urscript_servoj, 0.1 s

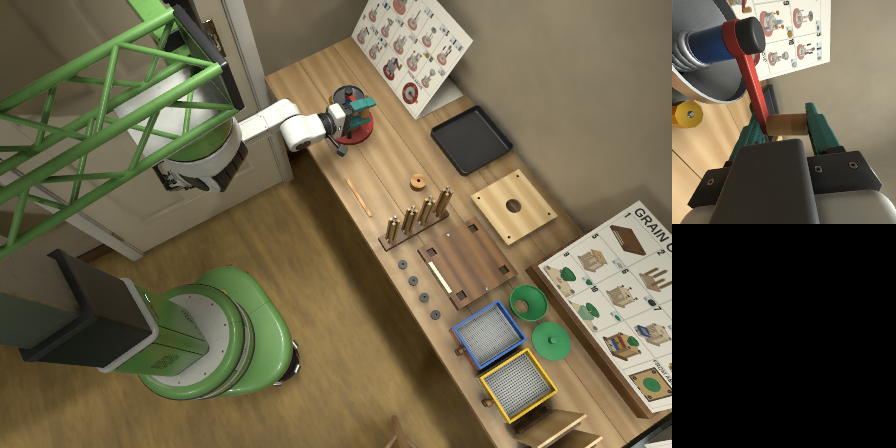R joints -117 42 117 121 -24 -20 -103, 784 82 175, 97 -14 -21, 21 -2 98, 56. Torso joints 510. Base. Camera 295 -491 1203, 19 32 -93, 80 -60 -4
servoj([-2.0492, 0.7255, 2.0379, 2.1199, -0.4222, -0.3533, -1.7973])
rq_move(103)
set_torso([0.510])
set_base([0.000, 0.000, 0.0000])

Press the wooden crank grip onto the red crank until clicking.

servoj([-2.0487, 0.7255, 2.0380, 2.1185, -0.4223, -0.3523, -1.7971])
rq_move(0)
set_base([0.000, 0.000, 0.0001])
